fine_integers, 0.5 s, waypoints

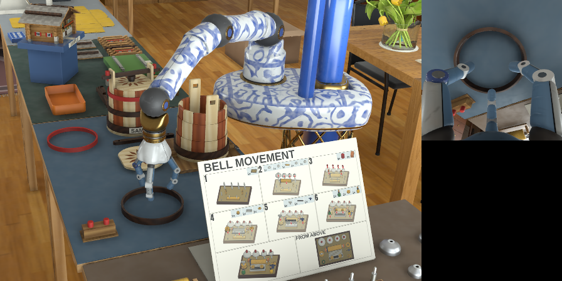R 408 531 63, 0 -1 -100, -77 64 -1, 70, tips 0 -43 146, 37 22 146, -37 22 146. Base. Camera 341 1925 899, -5 -89 -44, -100 4 4
40772,53073,6260,13336,-28396,224,6995,0,-4316,14635,3704,2150,14640,-3715,2153,14647,0,0,0

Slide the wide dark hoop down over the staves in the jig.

41011,53473,5484,13398,-28471,125,7003,0,-4274,14629,3681,2156,14637,-3685,2151,14643,0,-8,-4
